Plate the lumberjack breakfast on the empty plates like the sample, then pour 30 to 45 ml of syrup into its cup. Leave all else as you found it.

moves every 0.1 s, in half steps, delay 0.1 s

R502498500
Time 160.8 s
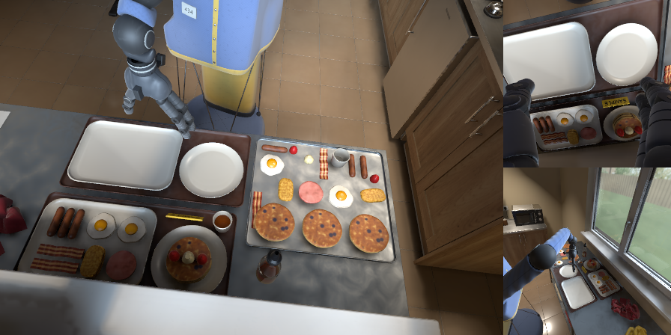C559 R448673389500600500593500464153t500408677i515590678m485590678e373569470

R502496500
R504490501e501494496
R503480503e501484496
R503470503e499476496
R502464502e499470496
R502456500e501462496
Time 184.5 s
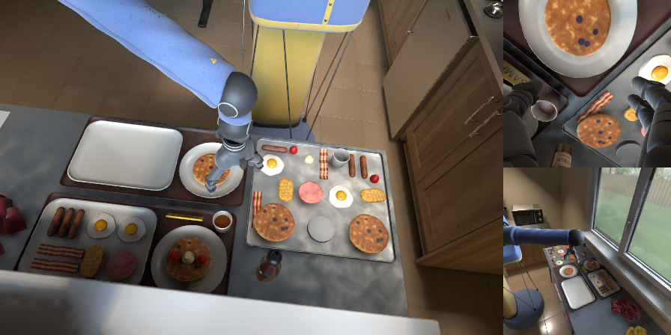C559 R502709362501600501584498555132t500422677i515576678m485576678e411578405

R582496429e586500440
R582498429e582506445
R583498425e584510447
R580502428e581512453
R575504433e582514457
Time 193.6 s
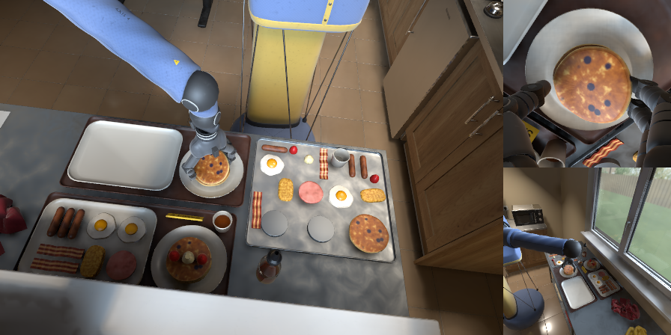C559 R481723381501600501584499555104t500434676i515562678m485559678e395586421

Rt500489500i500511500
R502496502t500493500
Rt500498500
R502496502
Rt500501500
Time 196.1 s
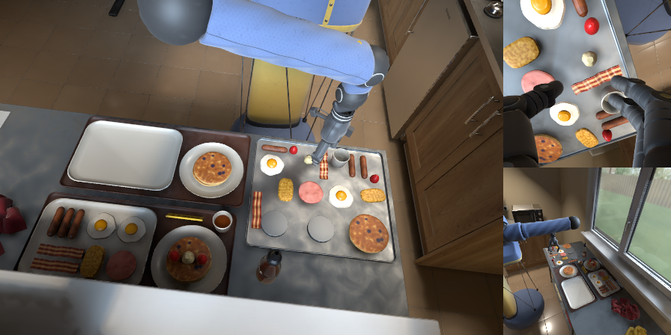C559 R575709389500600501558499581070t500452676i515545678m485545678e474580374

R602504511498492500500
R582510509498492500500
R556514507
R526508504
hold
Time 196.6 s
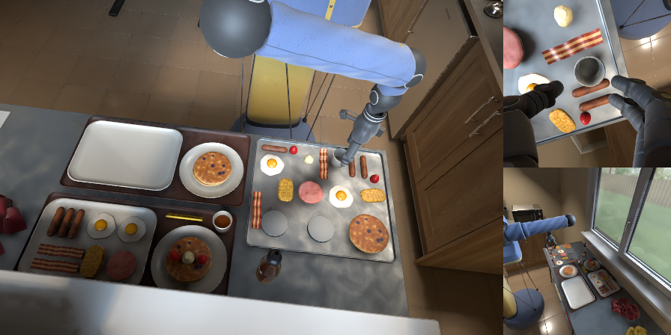C559 R596712391500600501553499585071t500453676i515545678m485545678e498583371

hold
R491514510
R483530519
R484540517
R487540511t500504500i500496500m500496500
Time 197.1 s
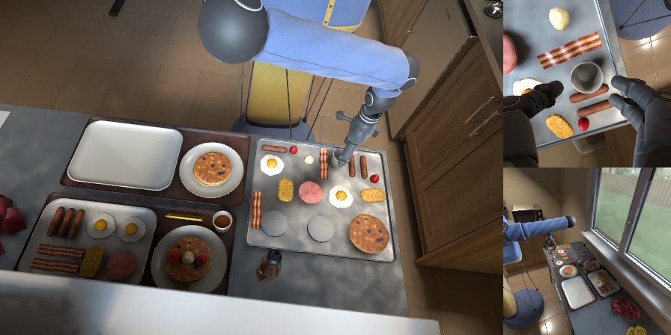C559 R593716393501600501553499585071t500453676i515545678m485545678e497587371

R494536507t500505500i500495500m500495500e497526497
R499528504t500505500i500495500m500495500e500518498
R502514502t500505500i500495500m500495500
Rt500505500i500495500m500495500
Rt500505500i500495500m500495500
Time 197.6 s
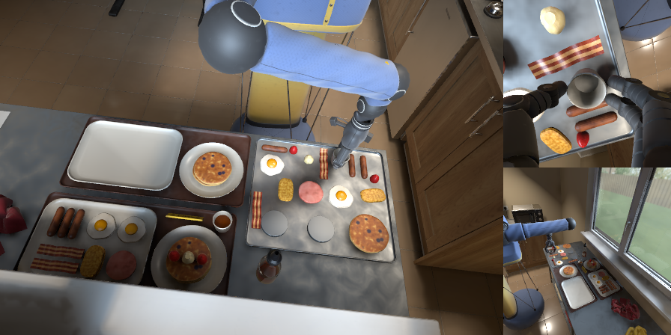C559 R592723394501600501553499585058t500459677i515539678m485539678e497592371

Rt500505500i500495500m500495500
Rt500505500i500495500m500495500
Rt500499500i500499500m500495500
Rt500501500m500499500
R502496502t500505499i500497499m500498499
R502484502t500508498i500495499m500497499
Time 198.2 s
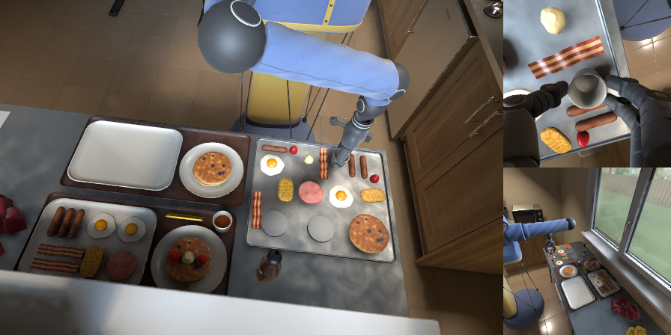C559 R592723394501600501553499585051t500462677i515535678m485534678e497592371

R502468502
R502448500m500496499
R502438500t500506499i500495499
R502456500
R502484502
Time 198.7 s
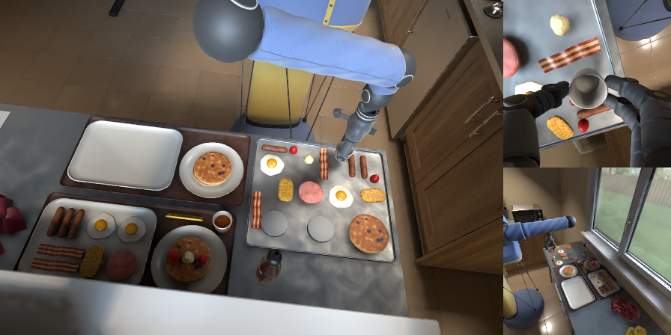C559 R592712394501600501553499585049t500464676i515535678m485534678e495586371

hold
hold
hold
R478482507e475482502
R450468511
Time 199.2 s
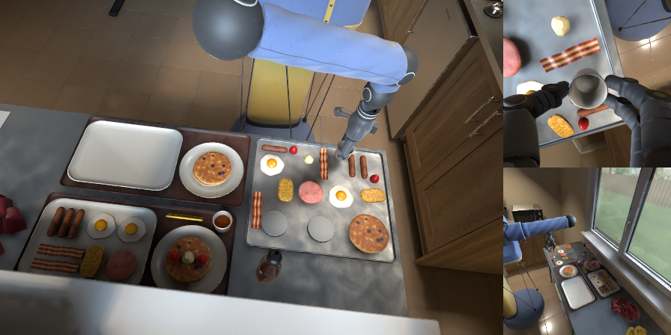C559 R592712394501600501553499585049t500464676i515535678m485534678e495585371

R423468515
R405482519
R399490520e399488518
R399492520
R399494520
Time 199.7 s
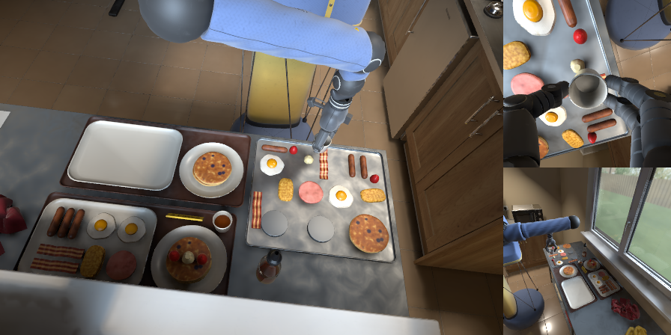C559 R569707398501600500553499585049t500464676i515535678m485534678e475579374

R399498520
R399498520e391496537
R399498520e394494541
R399498520e395498548
R399498520e389500555
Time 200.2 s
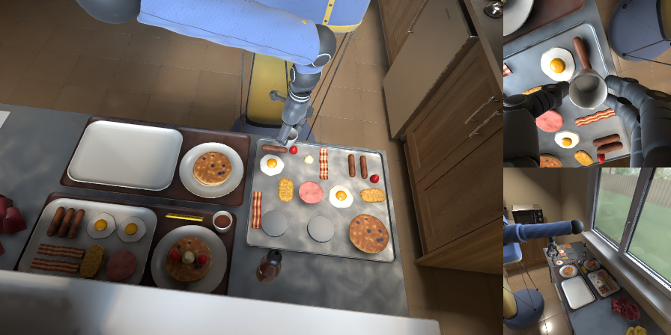C559 R541706403501600501553499585049t500464676i515535678m485534678e447577382

R399500520e385500562
R399500520e388502569
R399506520e391506573
R405510519e399512575
R422520517e417518565
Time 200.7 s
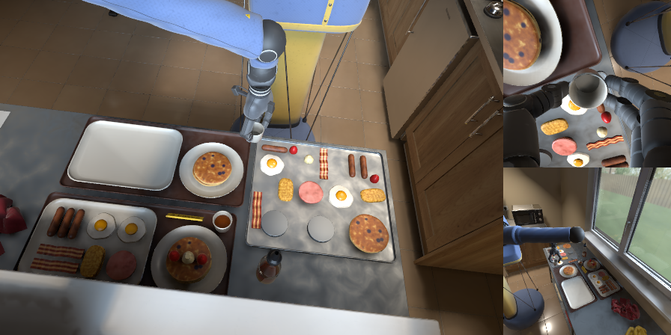C559 R514708407501600501553499585049t500464676i515535678m485534678e419578399

R446528512e444524547
R474534506
R493538503
R502538500
R502536502
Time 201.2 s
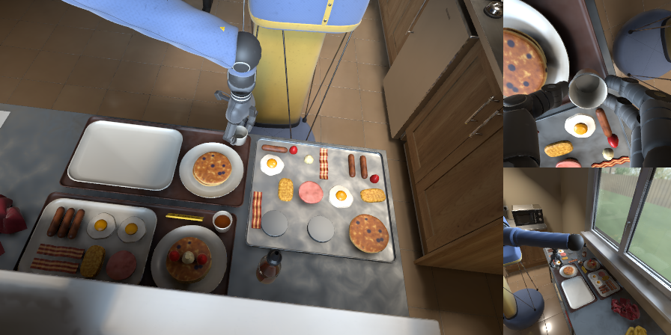C559 R504717409501600501553499585049t500464676i515535678m485534678e407584408

R502530502
R502520502
R502508502
Rt500505499i500496499m500497499
R503498503t500502500i500499500m500499500
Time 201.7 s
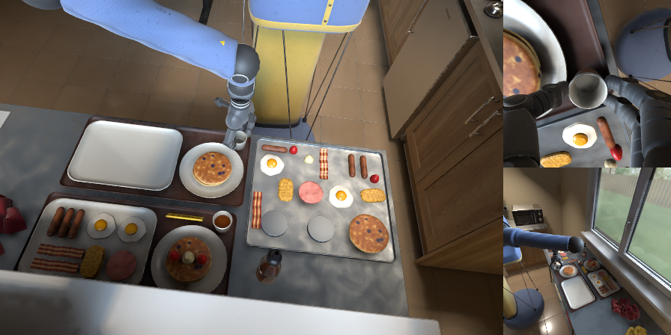C559 R504723409501600501553499585049t500464676i515535678m485534678e407590407

R504500501t500499500i500501500m500501500
R502500500t500498500i500502500m500502500
Rt500497500i500503500m500503500
R502498502t500496500i500504500m500504500
Rt500492500i500508500m500509500
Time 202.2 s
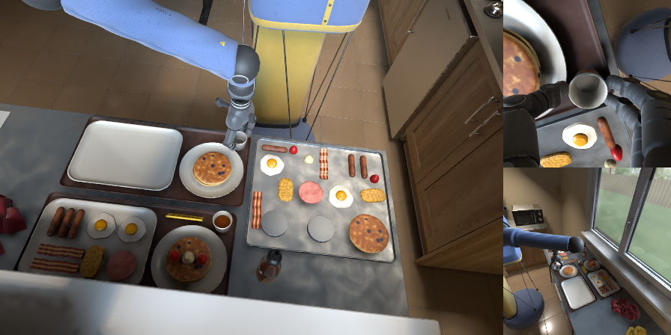C559 R504723409501600501553499585054t500461677i515538678m485537678e407590407

Rt500493500
R504484501t500495500i500505500m500506500
R504456501500502500500e494464507
R521438497500506500500t500509500i500492500m500492500
R558438489500516500500t500512500i500488500m500488500
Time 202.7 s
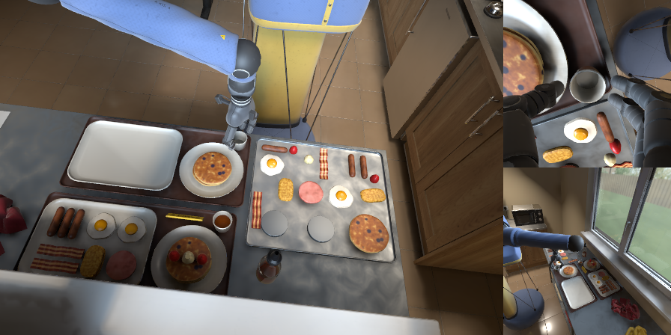C559 R504718409501600501554499584069t500454677i515545678m485545678e407587407

R591452480502524500500t500512500i500488500m500488500
R611468474502528500500t500512500i500488500m500488500e601478427
R613482473500530502500t500503499i500498499m500498499
R613490475500534500500t500502500i500498500m500498500
R612494477500534500500t500501500i500499500m500499500
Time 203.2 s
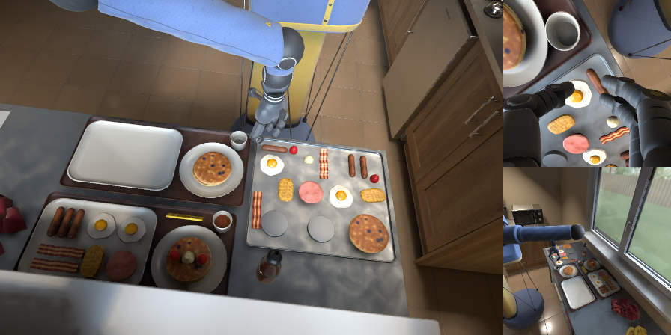C559 R529709403500600501572499569039t500469676i515530678m485530678e429579391

R612496477500534500500t500505500i500496500m500496500e602512450
R612498477498536500500t500503500i500496500m500496500e601510455
R613498475498538498500t500503500m500498500e601510464
R613498475498536498500t500500501m500499500e594512468
R613498475498536500500t500499500m500499500e599516471
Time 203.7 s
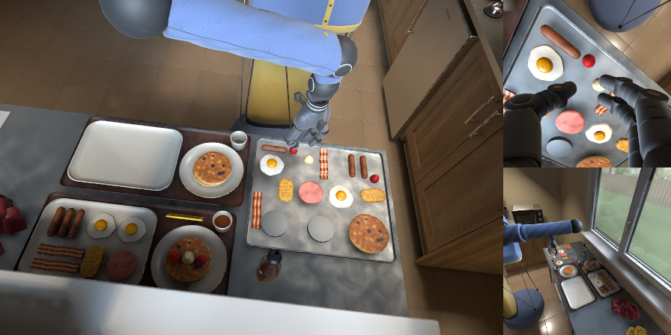C559 R558709396501600501591499542032t500473676i515527678m485527678e458581378

R613498475498536500500t500499500e600518476
R612498477500534500500e593520480
R613498475500534498500e592518484
R613500475498534498500e595518489
R611500474498530500500e596508491
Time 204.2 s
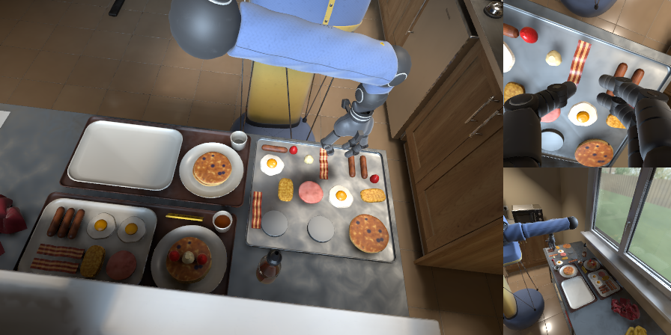C559 R588708389501600501599499511032t500472677i515526678m485526678e486585372

R607508480498528500500e605488498
R598504477498524500500e596478502
R573514486498518500500e567502503
R545510490498510498500
R519504496498504498500
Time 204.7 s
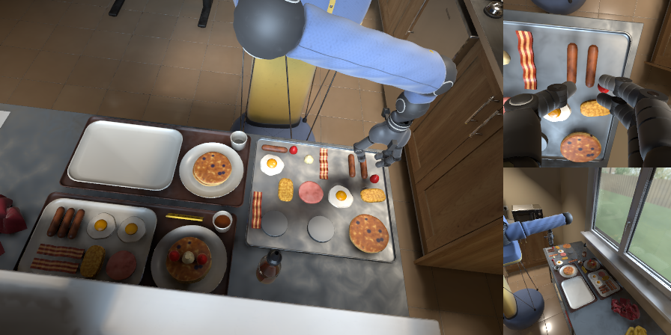C559 R612711383500600500599500489032t500472677i515526678m485526678e512584371

R504498499
R500500502
hold
hold
R503518515
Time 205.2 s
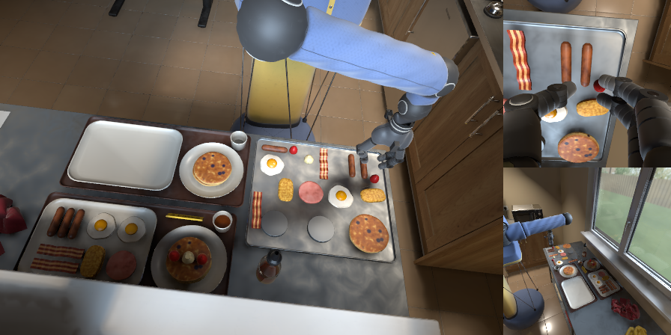C559 R613712383501600500599499488032t500472677i515526678m485526678e513585371

R504540526
R506554526e518534500
R504554517e515534499
R504542511
R503534507t500504500i500496500m500497500
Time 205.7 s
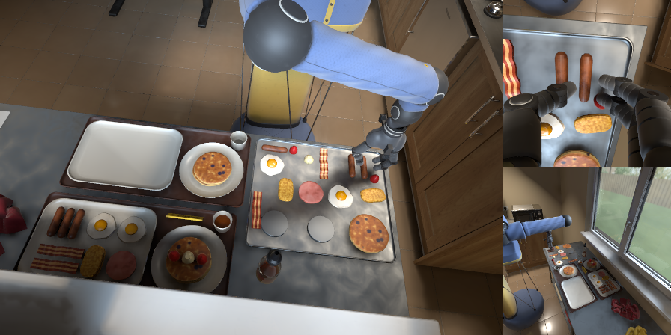C559 R614723387501600500599499488032t500472677i515526678m485526678e516591371

R510514500t500503499i500498500m500499500
R518504500t500505498i500496499m500497499
R525498500t500501500i500499500m500501500
R523498499t500501500i500499500m500499500
R508500502t500499500m500500501
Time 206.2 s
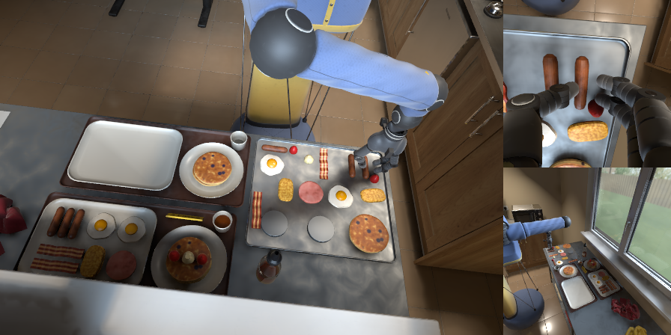C559 R617726387501600500599499488025t500476676i515523678m485524677e520595372

R493504503t500498500i500502500m500501500
R489508504t500496501i500503500m500502500
R493512503t500502501i500496500m500496500
R498512502i500496500m500496500
R500508502t500504500i500496500
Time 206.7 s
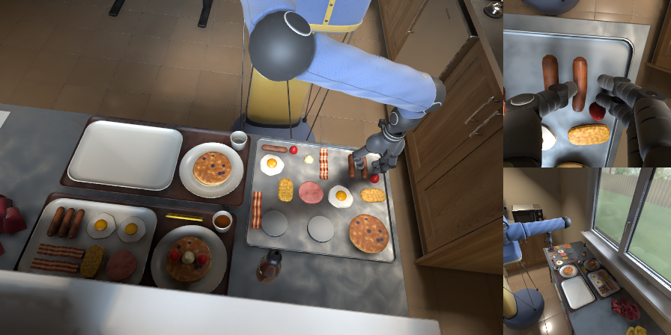C559 R616728387501600500599499488026t500475676i515523678m485523678e519597372

R502504502t500505500i500496500m500496500
Ri500496500m500496500
Rt500502500i500501500m500499500
Rt500503499i500498499m500498499
Rt500505498i500496499m500497499
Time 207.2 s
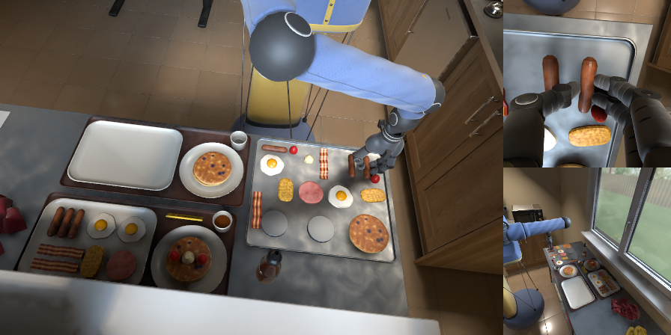C559 R616729387501600500599499488018t500479676i515519678m485519678e520597372

R504502501
R502488500
R502470502
R502448502e492464498
R502438502e492454498
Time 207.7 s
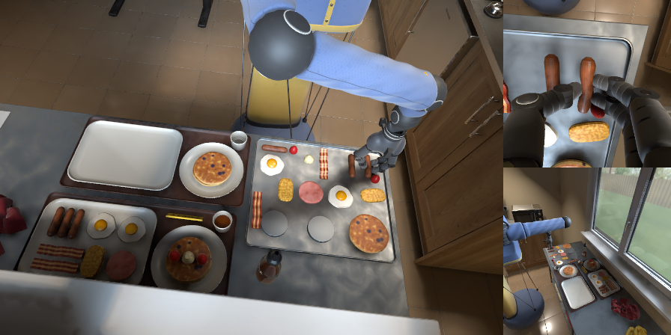C559 R616725387501600500599499488013t500482675i515516677m485517677e519596372

R502456502e492472498
R500484500
R500498500
hold
hold
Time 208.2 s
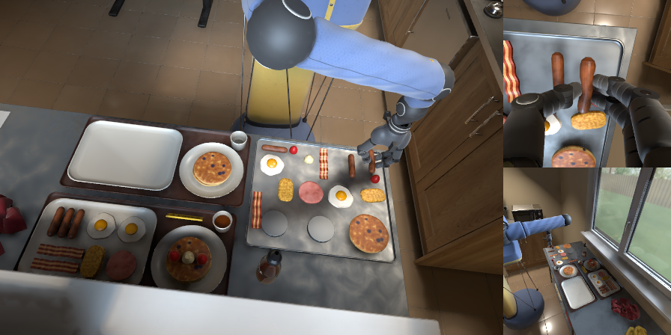C559 R616718387502600500599498488012t500482675i515516677m485517677e518590371

R489466504
R470436505
R439430506e431448496
R411446510e408454499
R393462510
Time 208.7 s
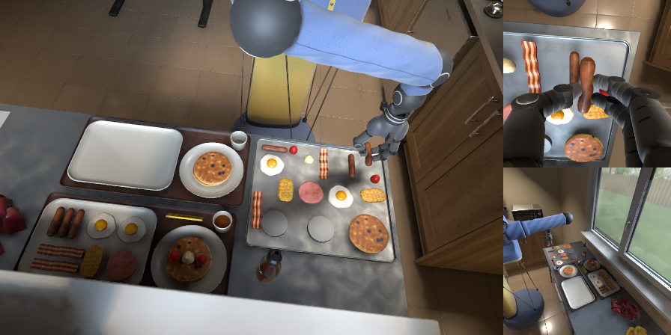C559 R607707388502600500599498488012t500482675i515516677m485517677e510583371

R386480513
R385486510e387486509
R386496513e388490513
R388498513e393494519
R388500513e388498523
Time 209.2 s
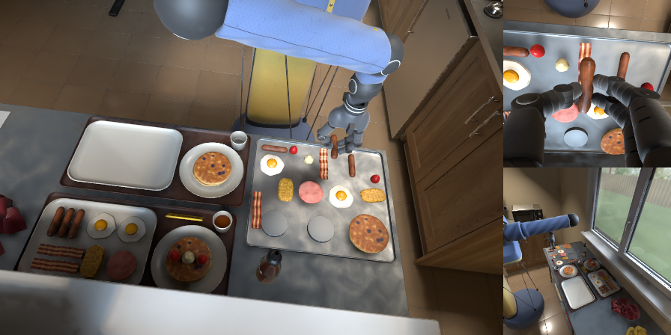C559 R577703391502600500599498488012t500482675i515516677m485517677e481576373

R386498513e382496530
R386498513e387496536
R387498511e386496541
R389496511e386496548
R388500513e383500555
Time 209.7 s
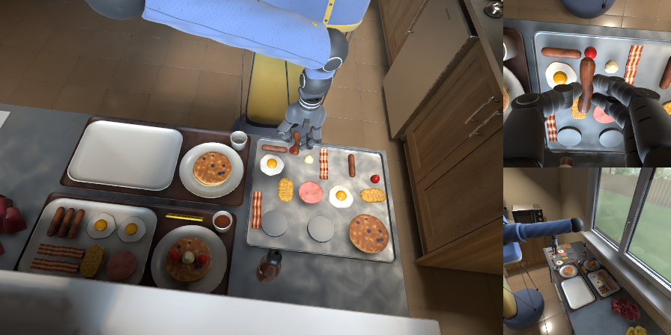C559 R547703393502600500599498488012t500482675i515516677m485517677e451575381

R386498513e383500563
R386498513e385500570
R386496513e384500578
R388496513e386502585
R387498511e386504593
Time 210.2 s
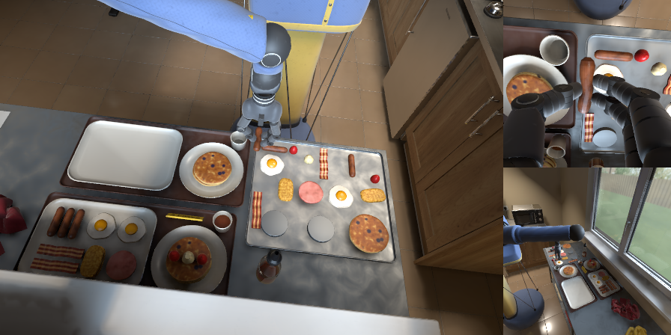C559 R516703396502600500599498488012t500482675i515516677m485517677e420574399

R387498511e393506599
R386496513e398506606
R386498513e407512610
R386498513e410514617
R387496511e420514617
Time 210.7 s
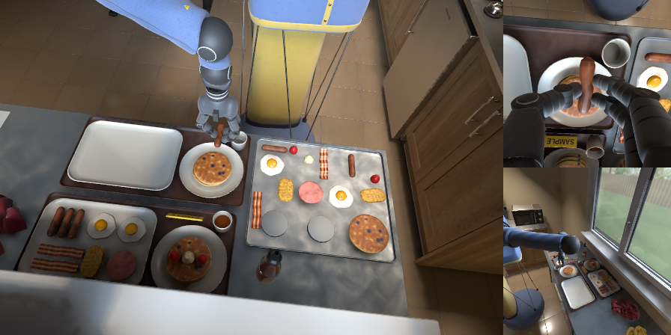C559 R485704399502600500599498489012t500482675i515516677m485517677e392575425

R389496511500498502500e428514617
R388498513e433516620
R388498513
R389498511
R387496511
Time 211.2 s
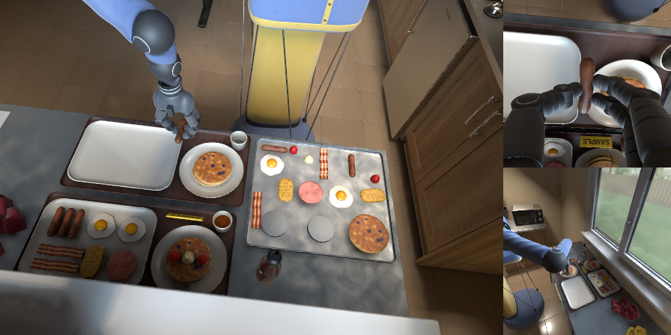C559 R455704402502600500599498489012t500482675i515516677m485517677e373579457

R387496511
R388496513
R388498513
R387498511
R387498511
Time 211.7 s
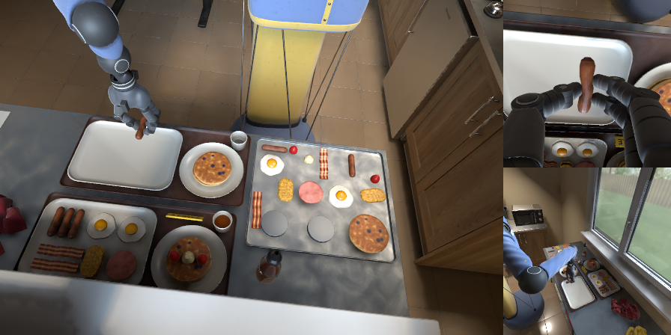C559 R425703405502600500599498489012t500482675i515516677m485517677e364588486

R389498511
R389504511
R389512511
R395524511
R408536510
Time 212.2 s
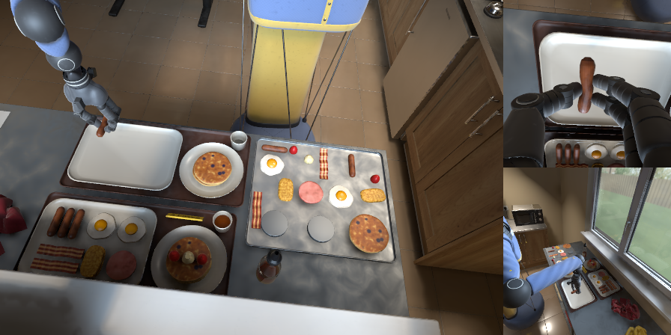C559 R394706407502600500599498489012t500482675i515516677m485517677e361594506

R439546508
R466546505
R489528502
hold
hold
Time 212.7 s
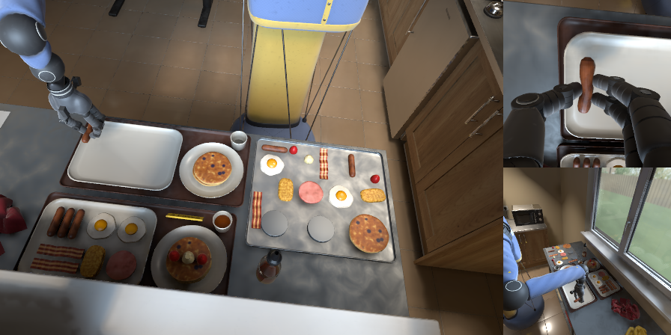C559 R382716409502600500599498489012t500482675i515516677m485517677e361595509

hold
hold
hold
R504496501
R504496499
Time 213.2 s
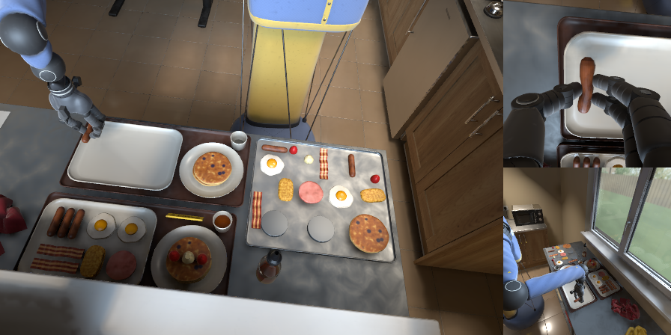C559 R382716409501600500599499489012t500482675i515516677m485517677e361595509

hold
hold
hold
R500512508
R499530512500502500500
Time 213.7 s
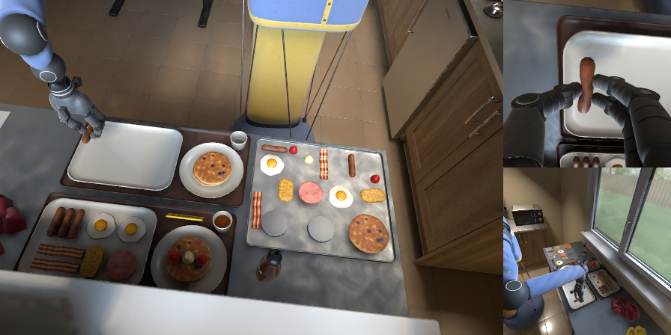C559 R382716408501600500599499489012t500482675i515516677m485517677e361595509

R499538512
R500534508
R501528506
R501518504
R502508502
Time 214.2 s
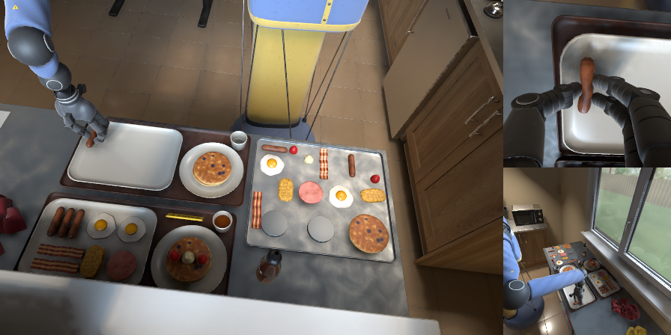C559 R382726410502600500599498488012t500482675i515516677m485517677e361596507

Rt500502500
R504498501t500500501i500500499m500501500
Rt500497501i500504500m500503501
R502498502t500495501i500506501m500505501
Rt500495501i500505501m500505501
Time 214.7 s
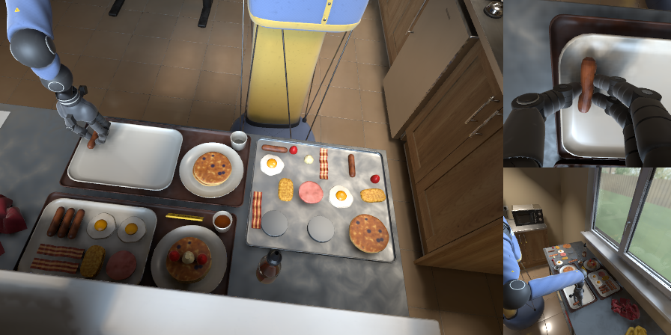C559 R382727410502600500599498488017t500480676i515519677m485519678e361596507

Rt500496500m500503500
Rt500498500
hold
hold
hold
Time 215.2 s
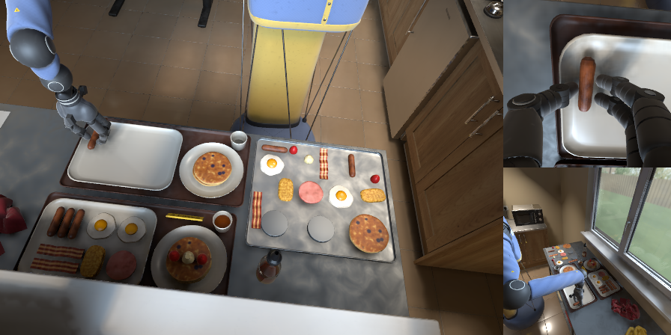C559 R382727410502600500599498488025t500476677i515522678m485522678e361596507

hold
R502496502
hold
hold
R504468501500498500500
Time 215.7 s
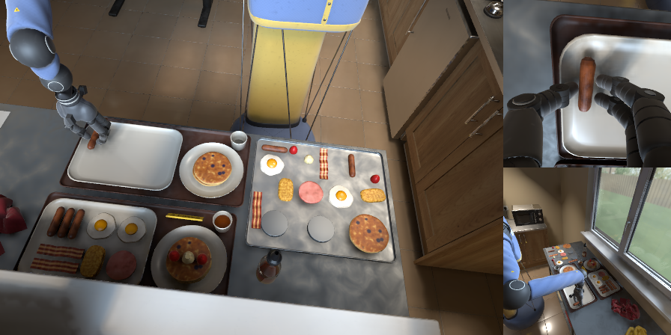C559 R382727410502600500599498488025t500476677i515522678m485522678e361596507

R511440498500494500500t500496500i500505500m500504500
R537424490500488500500t500488500i500513500m500513500
R566428480500480500500t500480500i500520500m500521500
R589444469500476500500t500475500i500525500m500525500
R600466466502474500500t500474500i500527500m500527500
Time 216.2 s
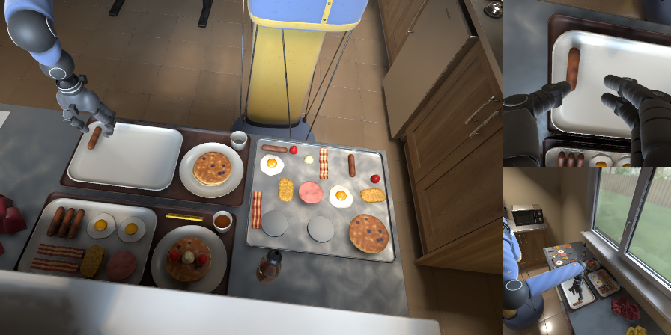C559 R391712407501600499600499500055t500460677i515537678m485538678e361595508

R607480461502472500500t500474500i500527500m500527500
R609488462500472500500t500477500i500525500m500525500
R609494465500472498500t500484499i500518499m500518499
R608496467500470498500t500489499
R609496463500470498500m500504500
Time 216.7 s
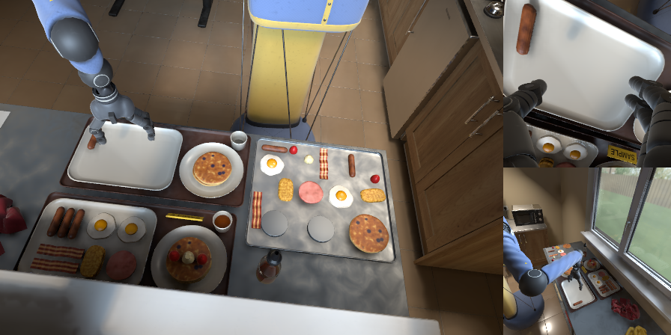C559 R418709398501600500597499524127t500425677i515574678m485574678e363592487

R609496463500468500500t500496500
R607496463500468500500t500499500
R607498465500468498500t500501500
R609498465500468498500
R609496465498466498500
